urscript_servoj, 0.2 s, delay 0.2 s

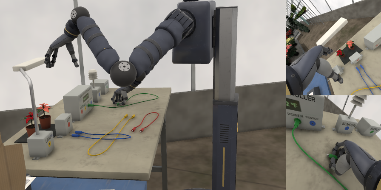R joints 54 46 -101 102 6 -52 121, 503 -166 -5, 11 31 -94, 95 -32 0, 0, tips 19 35 105, 22 57 107, 6 44 69, -10 40 61, -21 39 55. L joints 40 52 -11 113 52 -99 25, 528 352 337, 0 0 -100, -100 0 0, 96, tips 15 12 123, 21 -106 124, 4 -106 125, -13 -107 122, -28 -104 102. Torso joints 777. Base. Camera -195 1575 571, 29 -92 -27, -96 -29 -4
servoj([0.9386, 0.8019, -1.7604, 1.7810, 0.1012, -0.9066, 2.1097]) # right
rq_move(254) # right
set_thumb([0.019, 0.035, 0.105]) # right
set_index([0.022, 0.057, 0.107]) # right
set_middle([0.006, 0.044, 0.069]) # right
set_ring([-0.010, 0.040, 0.061]) # right
set_little([-0.021, 0.039, 0.055]) # right
servoj([0.6951, 0.9050, -0.1839, 1.9773, 0.9127, -1.7287, 0.4342]) # left
rq_move(0) # left
set_thumb([0.015, 0.012, 0.123]) # left
set_index([0.021, -0.106, 0.124]) # left
set_middle([0.004, -0.106, 0.125]) # left
set_ring([-0.013, -0.107, 0.122]) # left
set_little([-0.028, -0.104, 0.102]) # left
set_torso([0.777])
set_base([0.000, 0.000, 0.0000])

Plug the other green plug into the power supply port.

servoj([0.9398, 0.8037, -1.7602, 1.7842, 0.1058, -0.9099, 2.1058]) # right
rq_move(253) # right
set_thumb([0.019, 0.045, 0.101]) # right
set_index([0.021, 0.046, 0.101]) # right
set_middle([0.006, 0.044, 0.064]) # right
set_ring([-0.010, 0.041, 0.058]) # right
set_little([-0.021, 0.040, 0.052]) # right
servoj([0.6970, 0.9040, -0.1857, 1.9761, 0.9118, -1.7292, 0.4341]) # left
set_base([0.000, 0.000, -0.0005])
